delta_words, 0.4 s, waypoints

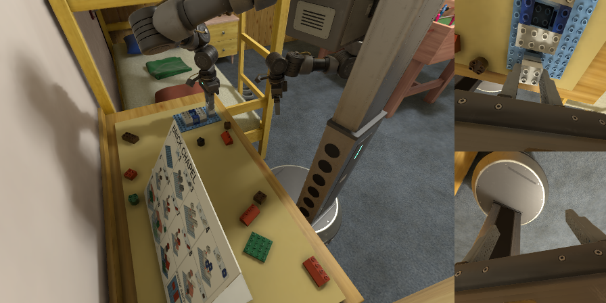R 234 644 930, 18 98 0, 14 -3 99, 110. L -83 586 855, 0 100 0, -44 0 90, 30. Base. Camera 665, -1 72 69, 100 1 0

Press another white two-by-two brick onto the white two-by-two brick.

L down 5 away 1 cw 1 close 30 B500500500
